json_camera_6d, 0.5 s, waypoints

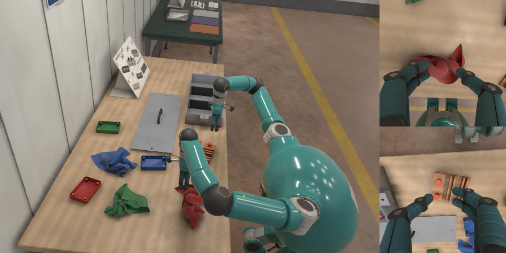R 124 -3 1588, -8 80 59, -8 58 -81, 35, tips 0 -26 146, 12 25 146, -12 25 146. L -23 231 1335, -8 81 58, 7 -58 81, 49, tips 0 34 146, 12 -32 147, -12 -32 147. Base. Camera 1087, 8 -81 -58
{"right": {"position": [0.124, -0.003, 1.588], "rotation": [0.993, 0.114, -0.014, -0.078, 0.584, -0.808], "gripper": 0.035, "thumb": [0.000, -0.026, 0.146], "index": [0.012, 0.025, 0.146], "middle": [-0.012, 0.025, 0.146]}, "left": {"position": [-0.023, 0.231, 1.335], "rotation": [-0.994, -0.108, 0.011, 0.072, -0.579, 0.812], "gripper": 0.049, "thumb": [0.000, 0.034, 0.146], "index": [0.012, -0.032, 0.147], "middle": [-0.012, -0.032, 0.147]}, "base": [0.000, 0.000, 0.000]}

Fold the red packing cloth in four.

{"right": {"position": [0.124, -0.003, 1.588], "rotation": [0.992, 0.121, -0.023, -0.089, 0.583, -0.808], "gripper": 0.035, "thumb": [0.000, -0.027, 0.145], "index": [0.012, 0.026, 0.146], "middle": [-0.012, 0.026, 0.146]}, "left": {"position": [-0.040, 0.235, 1.399], "rotation": [-0.994, -0.109, 0.011, 0.072, -0.578, 0.813], "gripper": 0.050, "thumb": [0.000, 0.034, 0.146], "index": [0.012, -0.033, 0.147], "middle": [-0.012, -0.033, 0.147]}, "base": [0.000, 0.000, 0.000]}
